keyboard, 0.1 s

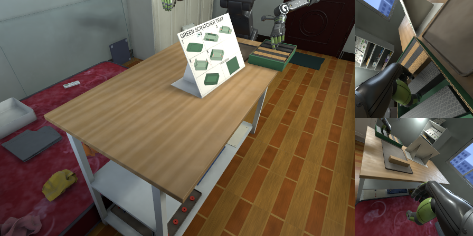R -64 457 1871, 6 99 -15, 27 -16 -95, 36, tips 15 21 124, 21 72 125, 4 72 125, -12 73 122, -27 74 109. L 601 560 1377, 23 95 -21, 54 5 84, 23, tips 14 -21 125, 15 -71 126, 7 -45 63, -11 -43 56, -22 -41 51. Base. Camera 1384, 0 63 78, 100 0 0

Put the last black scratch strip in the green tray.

L> d1 r1 s1 k1 j1 z5 thumb 0 2 0 index 0 -2 0
